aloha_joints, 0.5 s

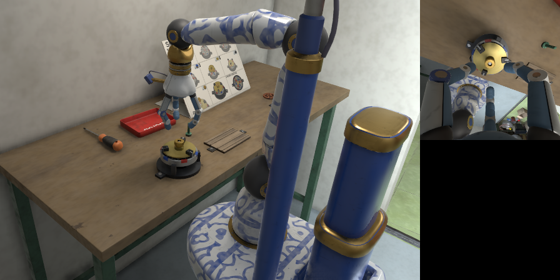R joints -46 -13 -39 114 -8 76 105, 365 2 155, 1 0 -100, -8 -100 0, 58, tips 0 -37 147, 32 18 146, -32 19 147. Torso joints 413. Base. Camera -329 700 667, 55 -67 -50, -75 -66 6
[-0.803, -0.223, -0.673, 1.989, -0.142, 1.321, 1.825, 0.41, 0.000, -0.037, 0.147, 0.032, 0.018, 0.146, -0.032, 0.019, 0.147, 0.413, 0.000, 0.000, 0.000]

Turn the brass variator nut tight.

[-0.840, -0.235, -0.690, 1.917, -0.152, 1.403, 1.540, 0.42, 0.000, -0.038, 0.147, 0.033, 0.019, 0.146, -0.033, 0.019, 0.147, 0.413, 0.000, 0.000, 0.000]
